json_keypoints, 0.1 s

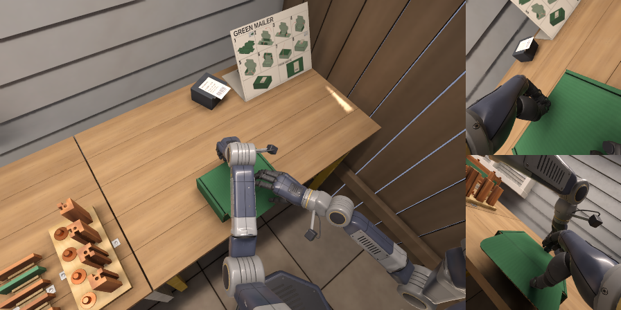R 469 23 109, 49 37 -79, 63 47 61, 83, tips 14 -2 125, 21 96 126, 4 96 126, -12 96 121, -27 95 107. L 623 61 92, -3 1 -100, -98 21 3, 0, tips 14 -42 123, 22 -47 124, 4 -48 124, -13 -51 122, -28 -53 110. Base. Camera 228 298 896, 44 -26 -86, -40 -91 7
{"right": {"points": [409.9, -21.1, 204.4, 436.1, -1.2, 78.1, 501.0, 47.4, 140.9], "thumb": [14.1, -1.5, 124.7], "index": [21.5, 96.1, 125.8], "middle": [3.8, 96.0, 125.5], "ring": [-12.4, 96.0, 121.2], "little": [-27.0, 94.9, 107.0]}, "left": {"points": [627.0, 59.7, 211.6, 613.3, 62.8, 92.0, 632.9, 58.5, 91.4], "thumb": [13.7, -41.5, 123.1], "index": [22.1, -46.7, 124.4], "middle": [4.4, -48.0, 124.2], "ring": [-12.7, -51.2, 121.8], "little": [-27.6, -53.4, 109.6]}, "base": [0.0, 0.0, 0.000]}

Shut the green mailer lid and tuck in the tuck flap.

{"right": {"points": [411.7, -22.7, 181.3, 441.1, -0.2, 54.5, 507.9, 49.6, 126.8], "thumb": [15.3, -9.5, 123.5], "index": [21.4, 98.6, 125.9], "middle": [3.8, 98.7, 125.5], "ring": [-12.4, 99.1, 121.2], "little": [-27.8, 99.1, 104.9]}, "left": {"points": [627.9, 60.4, 207.6, 614.1, 63.5, 88.0, 633.6, 59.3, 87.4], "thumb": [18.4, -71.6, 106.1], "index": [19.7, -33.3, 116.3], "middle": [4.7, -40.9, 120.3], "ring": [-12.6, -51.4, 121.8]}, "base": [0.1, 0.0, 0.000]}
